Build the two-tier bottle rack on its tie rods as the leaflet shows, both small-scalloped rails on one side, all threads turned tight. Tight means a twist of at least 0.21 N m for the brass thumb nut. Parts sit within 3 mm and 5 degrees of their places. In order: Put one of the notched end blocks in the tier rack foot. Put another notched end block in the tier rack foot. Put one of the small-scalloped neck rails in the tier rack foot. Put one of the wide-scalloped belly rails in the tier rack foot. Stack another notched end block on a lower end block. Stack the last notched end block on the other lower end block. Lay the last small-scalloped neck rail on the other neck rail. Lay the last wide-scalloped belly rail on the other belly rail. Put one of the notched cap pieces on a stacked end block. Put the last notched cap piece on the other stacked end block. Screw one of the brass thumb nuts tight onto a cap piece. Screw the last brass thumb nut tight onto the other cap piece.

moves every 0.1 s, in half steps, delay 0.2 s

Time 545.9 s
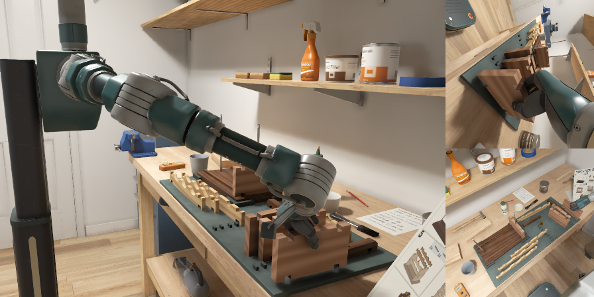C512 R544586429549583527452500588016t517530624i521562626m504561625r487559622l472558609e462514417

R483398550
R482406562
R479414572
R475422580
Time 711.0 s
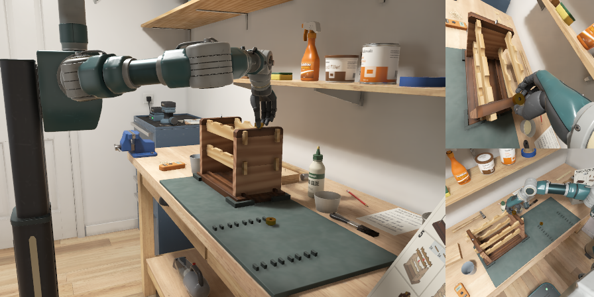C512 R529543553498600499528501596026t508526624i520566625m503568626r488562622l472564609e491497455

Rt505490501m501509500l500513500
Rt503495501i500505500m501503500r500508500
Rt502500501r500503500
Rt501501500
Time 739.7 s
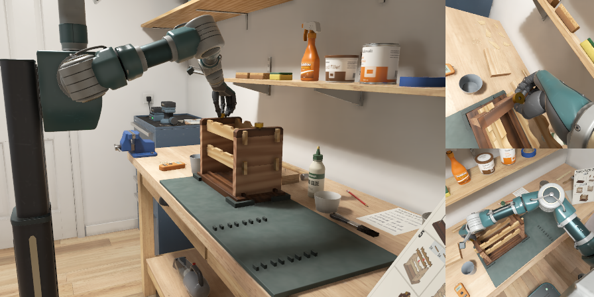C512 R498544621499600499553501585020t510530624i522564625m503566625r487560622l473562610e485477519

R500498503500514500500
R499498502500514500500
R499498502501516498500
R497500500500498500500
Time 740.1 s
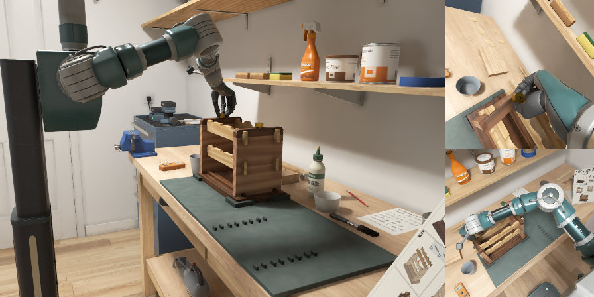C512 R498544621499600500560501580020t512530624i522564625m503566625r487560622l473562610e484475520

hold
hold
hold
Rt514538480i498477491m501486494
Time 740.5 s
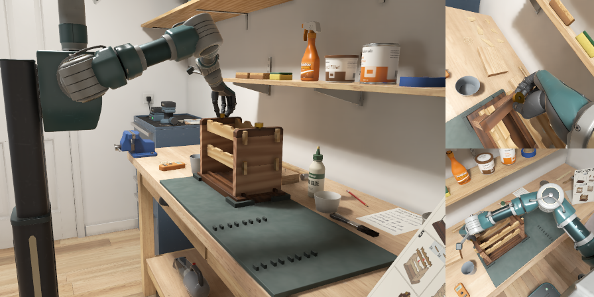C512 R498544621499600500561501580020t514530624i522565625m503566625r487560622l473562610e484476520

Rt511528488i498484494m501490496
Rt503509498i500495499m500497499
R497498500t500499500i500501500m500501500r500501500l500501500
Rt500499500i500501500m500501500r500502500l500502500
R497498500t501499500i500502500m500502500r500503500l500503500
Rt501499500i500502500m500502500r500503500l500503500
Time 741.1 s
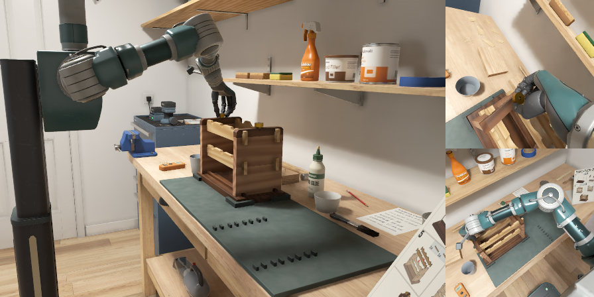C512 R498543621499600500561501579024t513528624i522566626m503567626r487560622l473563610e484476520

Rt501494500i500506500m500506500r500508500l500508500
Rt501488500i499511500m501510500r500511500l500514500
Rt501488500i499511500m501511500r500512500l500513500
Rt501493500i500506500m501506500r500511500l500509499
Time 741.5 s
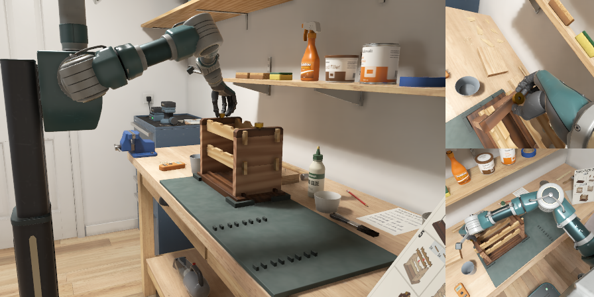C512 R498543621499600500561501579033t514523624i522571626m503572626r487567622l473570610e484475520

Ri500502500m500501500
hold
hold
hold
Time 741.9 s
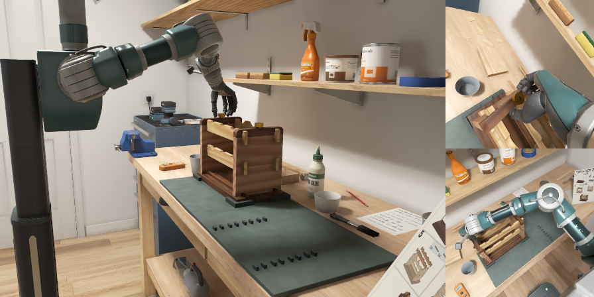C512 R498543621499600500561501579050t515514624i521579626m504579626r487580622l473582609e484475520

R497496500
R497488500
R496478499
R490464497
R481452492
R464438484e488460483
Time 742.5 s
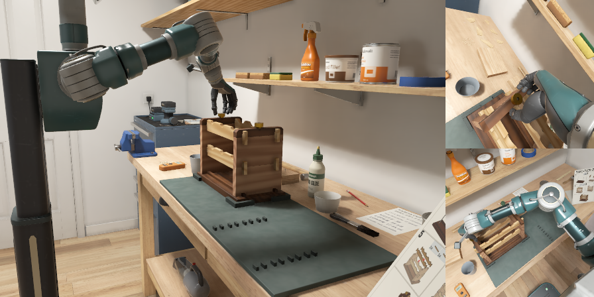C512 R498540621498600500561501579050t515514624i521579626m504579626r487580622l473582609e484475520

R447430476e483450479
R435426472e481448475
R431430471e481452475
R434440471
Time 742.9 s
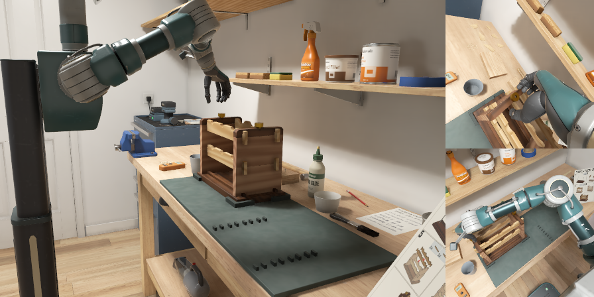C512 R490527618499600500561501579050t515514624i521579626m504579626r487580622l473582609e481466516

R438452472
R449470478498498499500
R462486483
R478502493
